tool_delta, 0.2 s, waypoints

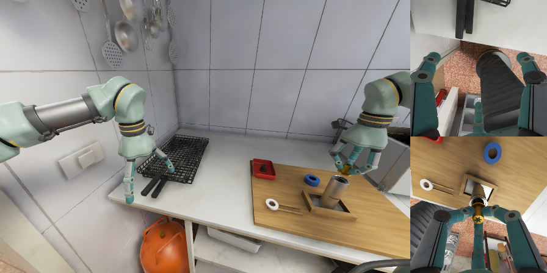R 466 288 359, 1 100 0, 91 -1 -41, 17, tips 0 -17 145, 14 7 145, -14 8 145. L -186 296 327, 0 100 0, 90 0 43, 142, tips 0 82 147, 71 -41 147, -71 -41 147. Base. Camera 499, 0 44 90, 100 0 0

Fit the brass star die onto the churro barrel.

R499499515500500501485t500509496i488494493m513493493 L500500500500500500500 B500500501
